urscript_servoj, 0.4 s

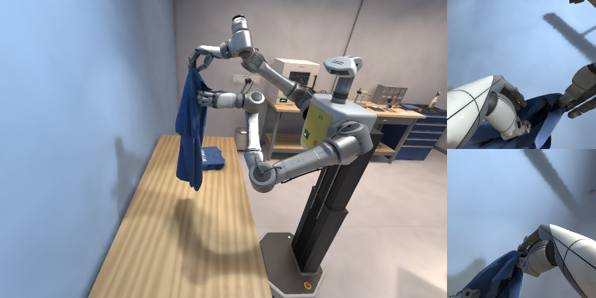R joints 112 39 -60 77 -136 100 -112, 730 -41 804, 48 -17 -86, 81 -28 51, 0, tips 19 52 131, 26 67 136, 6 63 134, -11 60 132. L joints 61 20 -44 116 -17 -92 147, 689 -2 722, 79 -61 0, -61 -79 0, 30, tips 15 -28 134, 25 -73 135, 7 -75 135, -11 -75 131. Torso joints 939. Base. Camera 666 902 963, -8 -86 -50, -100 5 7
servoj([1.9613, 0.6740, -1.0464, 1.3526, -2.3786, 1.7406, -1.9561]) # right
rq_move(255) # right
set_thumb([0.019, 0.052, 0.131]) # right
set_index([0.026, 0.067, 0.136]) # right
set_middle([0.006, 0.063, 0.134]) # right
set_ring([-0.011, 0.060, 0.132]) # right
servoj([1.0698, 0.3561, -0.7594, 2.0242, -0.3001, -1.6015, 2.5686]) # left
rq_move(181) # left
set_thumb([0.015, -0.028, 0.134]) # left
set_index([0.025, -0.073, 0.135]) # left
set_middle([0.007, -0.075, 0.135]) # left
set_ring([-0.011, -0.075, 0.131]) # left
set_torso([0.939])
set_base([0.000, 0.000, 0.0000])

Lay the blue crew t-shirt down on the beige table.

servoj([1.9614, 0.6739, -1.0464, 1.3532, -2.3790, 1.7413, -1.9552]) # right
set_thumb([0.021, 0.074, 0.119]) # right
set_index([0.022, 0.048, 0.128]) # right
set_middle([0.006, 0.056, 0.131]) # right
servoj([1.0925, 0.3263, -0.7629, 1.9325, -0.3062, -1.5477, 2.5856]) # left
rq_move(179) # left
set_thumb([0.014, -0.026, 0.134]) # left
set_index([0.025, -0.074, 0.135]) # left
set_middle([0.007, -0.074, 0.135]) # left
set_base([0.000, 0.000, -0.0004])
